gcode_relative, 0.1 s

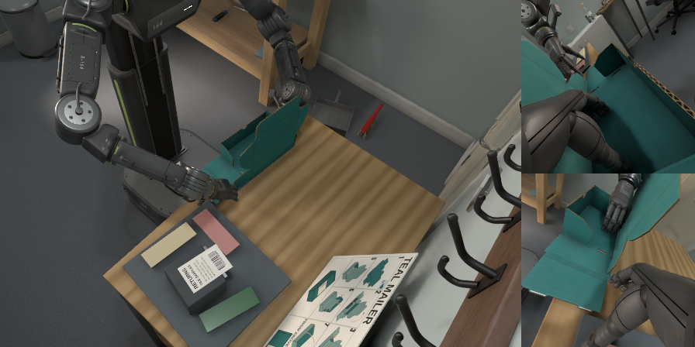R 499 -239 855, -17 -6 -98, 34 93 -12, 81, tips 12 -11 103, 18 89 104, 3 89 105, -10 90 102, -24 87 86. L 483 26 834, 0 -2 -100, -3 100 -2, 75, tips 13 4 105, 18 -83 105, 3 -83 105, -11 -84 102, -24 -84 88. Base. Camera 928 -660 1868, -31 47 -83, 77 64 7

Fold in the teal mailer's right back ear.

T1 G91 G1 X-4.8 Y10.2 Z-1.3
T2 G91 G1 X0.0 Y0.0 Z0.0 A0.0 B0.0 C0.0 S73.8
